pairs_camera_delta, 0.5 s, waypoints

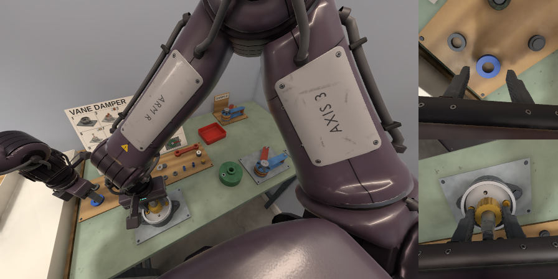R -180 212 457, 0 69 72, -95 24 -22, 41. L -439 213 521, 0 69 73, 95 23 -22, 57. Base. Camera 570, 0 -69 -72

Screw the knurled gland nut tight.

R: position x=+0 y=+0 z=+1 rotation rx=-0.1 ry=+12.9 rz=+13.4 grip=-10 | L: position x=+0 y=+0 z=+0 | base forward=+0 left=+0 turn_left=+0.0
